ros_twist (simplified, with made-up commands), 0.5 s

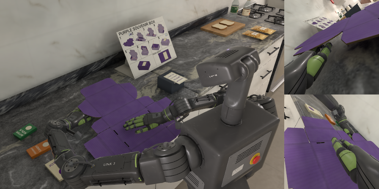R 378 80 912, 17 25 -95, 53 79 30, 30, tips 55 104 74, 27 144 97, 4 153 102, -18 145 97, -39 121 88. L 618 276 889, 25 -40 -88, -45 75 -48, 30, tips 56 -104 74, 27 -145 93, 4 -153 102, -18 -145 97, -39 -121 88. Base. Camera -354 589 1759, 68 -46 -57, -55 -83 0

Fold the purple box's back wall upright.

right_twist: {linear: {x: 0.024, y: 0.013, z: -0.085}, angular: {x: 0.04, y: -0.02, z: -0.07}}
right_gripper: {position: 0.029}
right_thumb: {thumb_x: 0.000, thumb_y: 0.000, thumb_z: 0.000}
right_index: {index_x: 0.000, index_y: 0.000, index_z: 0.000}
right_middle: {middle_x: 0.000, middle_y: 0.000, middle_z: 0.000}
right_ring: {ring_x: 0.000, ring_y: 0.000, ring_z: 0.000}
right_little: {little_x: 0.000, little_y: 0.000, little_z: 0.000}
left_twist: {linear: {x: 0.001, y: -0.002, z: 0.003}, angular: {x: -0.02, y: -0.01, z: 0.00}}
left_gripper: {position: 0.031}
left_thumb: {thumb_x: 0.000, thumb_y: 0.000, thumb_z: 0.000}
left_index: {index_x: 0.000, index_y: -0.001, index_z: 0.001}
left_middle: {middle_x: 0.000, middle_y: 0.000, middle_z: 0.000}
left_ring: {ring_x: 0.000, ring_y: 0.000, ring_z: 0.000}
left_little: {little_x: 0.000, little_y: 0.000, little_z: 0.000}
cmd_vel: {linear: {x: 0.000, y: 0.000}, angular: {z: 0.000}}
